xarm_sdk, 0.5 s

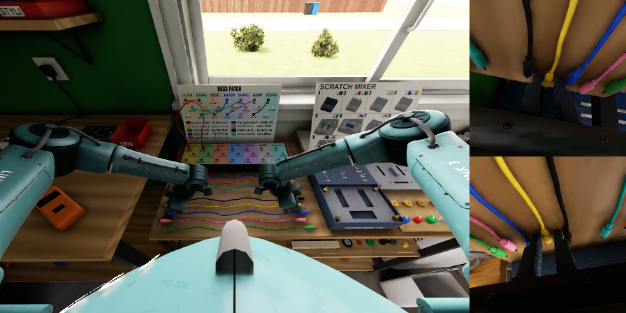R 396 -227 16, 0 -60 -80, 100 0 0, 17. L 392 237 16, 0 61 -79, -100 0 0, 17. Base. Head 0 46. Camera 109 0 561, 70 0 -72, 0 -100 0
right.set_servo_cartesian([396.3, -227.0, 15.6, 179.9, 37.0, 89.7])
right.set_gripper_position(134)
left.set_servo_cartesian([391.7, 237.4, 15.6, 179.8, 37.4, -89.8])
left.set_gripper_position(134)
base.move(0.0, 0.0, 0.0)
head.move(-0.1, 45.9)

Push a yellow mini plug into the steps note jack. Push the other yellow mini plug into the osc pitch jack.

right.set_servo_cartesian([396.4, -227.0, 12.6, 180.5, 37.0, 90.1])
right.set_gripper_position(3)
left.set_servo_cartesian([391.7, 237.5, 12.6, 179.8, 36.9, -89.8])
left.set_gripper_position(3)
base.move(-0.1, 0.0, 0.0)
head.move(0.0, 45.8)
